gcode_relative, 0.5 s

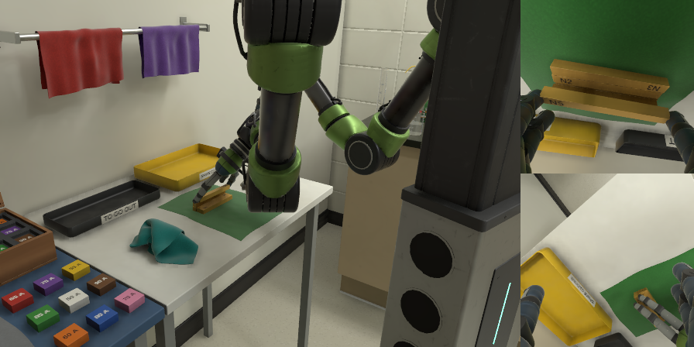R 642 -185 202, 16 6 -98, -97 20 -15, 126, tips 0 -75 146, 12 74 147, -12 74 147. L 598 34 51, 53 17 -83, -37 93 -4, 118, tips 0 69 146, 12 -70 147, -12 -63 149. Base. Camera -380 614 549, 74 -56 -37, -60 -80 2

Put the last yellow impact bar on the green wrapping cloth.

T2 G91 G1 X0.1 Y-0.6 Z-0.8 A0.0 B0.0 C0.0 S103.0
